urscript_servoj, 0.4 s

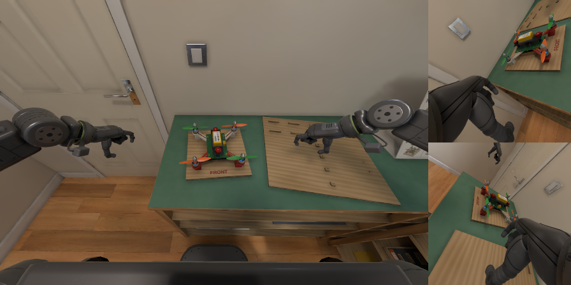R joints 118 86 -121 112 115 -57 -42, 433 -324 173, 0 0 -100, 50 87 0, 41, tips 12 3 97, 12 75 98, 6 37 62, -9 34 55, -18 33 50. L joints 117 90 -119 125 85 -52 6, 432 315 173, 0 0 -100, -87 50 0, 40, tips 13 -3 98, 13 -76 98, 6 -36 62, -8 -33 56, -18 -32 50. Torso joints 759. Base. Head 0 50. Camera 129 0 565, 64 0 -77, 0 -100 0
servoj([2.0644, 1.4942, -2.1195, 1.9540, 2.0019, -0.9930, -0.7401]) # right
rq_move(126) # right
set_thumb([0.012, 0.003, 0.097]) # right
set_index([0.012, 0.075, 0.098]) # right
set_middle([0.006, 0.037, 0.062]) # right
set_ring([-0.009, 0.034, 0.055]) # right
set_little([-0.018, 0.033, 0.050]) # right
servoj([2.0487, 1.5792, -2.0806, 2.1876, 1.4787, -0.9018, 0.1126]) # left
rq_move(127) # left
set_thumb([0.013, -0.003, 0.098]) # left
set_index([0.013, -0.076, 0.098]) # left
set_middle([0.006, -0.036, 0.062]) # left
set_ring([-0.008, -0.033, 0.056]) # left
set_little([-0.018, -0.032, 0.050]) # left
set_torso([0.759])
set_base([0.000, 0.000, 0.0000])
set_head([0.0016, 0.8709])

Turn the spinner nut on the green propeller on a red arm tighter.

halt
